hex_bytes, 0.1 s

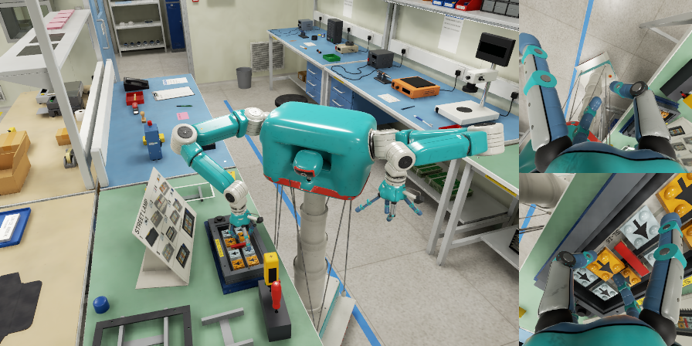R -89 995 1142, 8 100 6, -95 9 -28, 36, tips 0 -25 123, 87 0 116, 0 25 123, -87 0 116. L 392 760 955, 0 100 1, -11 1 -99, 22, tips 0 18 123, 95 0 110, 0 -18 124, -96 0 108. Base. Camera 1071, -1 53 85, 100 3 0

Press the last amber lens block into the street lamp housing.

8017FC815800800800D46800800800800800800800800800800800800800800800800800800D29800800800800800800800800800800800800800800800
